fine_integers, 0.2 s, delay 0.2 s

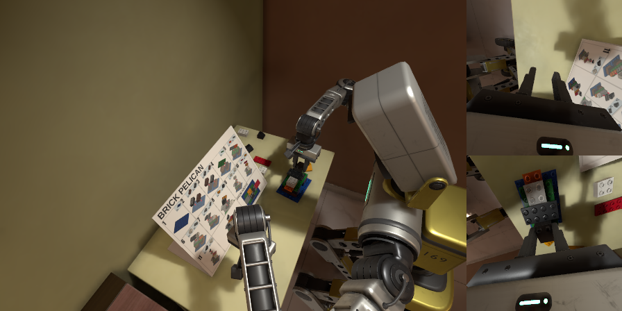R 333 -141 98, 0 0 -100, 99 -12 0, 30. L 330 280 171, 0 0 -100, 99 -10 0, 33. Base. Camera 206 495 851, 38 -56 -73, -87 -49 -8
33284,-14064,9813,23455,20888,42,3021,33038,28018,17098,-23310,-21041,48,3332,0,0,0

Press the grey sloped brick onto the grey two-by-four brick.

33306,-14042,8034,23465,20900,-219,2024,33053,28015,17091,-23308,-21041,48,3332,12,1,0
